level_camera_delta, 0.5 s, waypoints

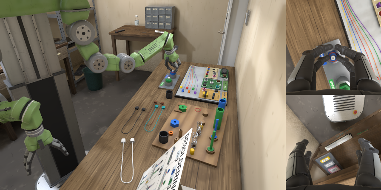R -414 633 555, 0 100 0, 78 0 63, 126, tips 18 -74 147, 18 74 147, -18 74 147, -18 -74 147. L 205 550 1279, 28 91 32, 75 0 -66, 4, tips 18 11 144, 18 -9 144, -18 -17 147, -18 17 147. Base. Camera 1427, -1 51 86, 100 3 0

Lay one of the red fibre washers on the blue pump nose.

R500500500 L500500500500500500521t500511502i500488503m500495500r500505500 B500500500
